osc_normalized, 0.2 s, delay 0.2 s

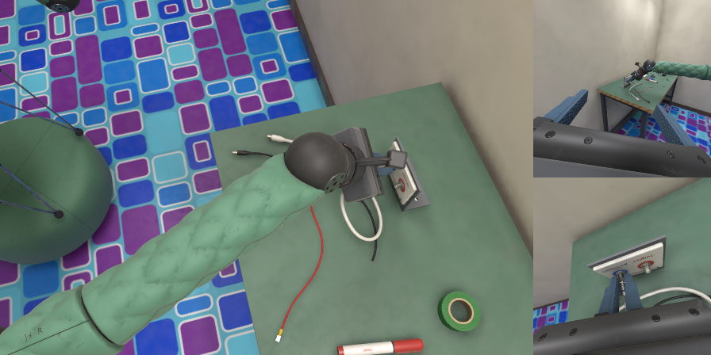R 939 -585 63, 72 10 -69, -8 -97 -22, 11. L 647 -32 251, 55 -83 -7, -82 -52 -22, 110. Base. Camera 650 -826 731, 12 39 -91, 95 -30 0

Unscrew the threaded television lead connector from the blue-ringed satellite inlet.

[-0.009, 0.008, 0.001, -0.452, 0.031, 0.004, 0.86, 0.000, 0.000, 0.000, 0.000, 0.000, 0.000, -1.00, 0.000, 0.000, 0.000]
